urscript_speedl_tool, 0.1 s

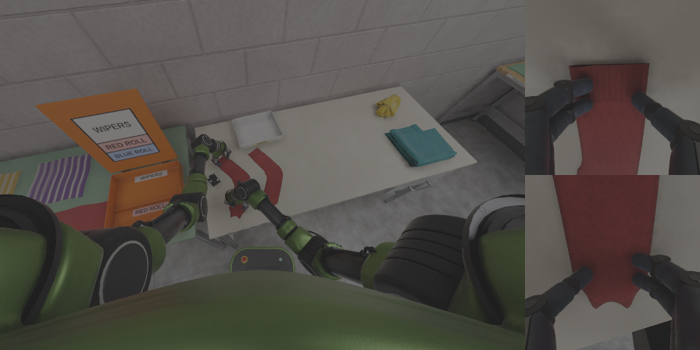R -126 876 286, 0 100 0, 100 0 -9, 40, tips 0 -29 146, 12 28 147, -12 28 146. L -233 876 562, -1 100 3, 74 -1 68, 40, tips 0 29 145, 12 -28 146, -12 -28 146. Base. Head 0 62. Camera 1696, 0 88 47, 100 0 0

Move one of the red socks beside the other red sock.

speedl(in_tool([0.000, 0.003, 0.014, 0.00, 0.00, 0.00]), a=5) # right
rq_move(173) # right
set_thumb([0.000, 0.000, 0.000]) # right
set_index([0.000, 0.000, 0.000]) # right
set_middle([0.000, 0.000, 0.000]) # right
speedl(in_tool([0.002, 0.004, 0.011, 0.00, 0.00, 0.00]), a=5) # left
rq_move(174) # left
set_thumb([0.000, 0.000, 0.000]) # left
set_index([0.000, 0.000, 0.000]) # left
set_middle([0.000, 0.000, 0.000]) # left
set_base([0.000, 0.000, 0.00])
set_head([0.00, 0.00])
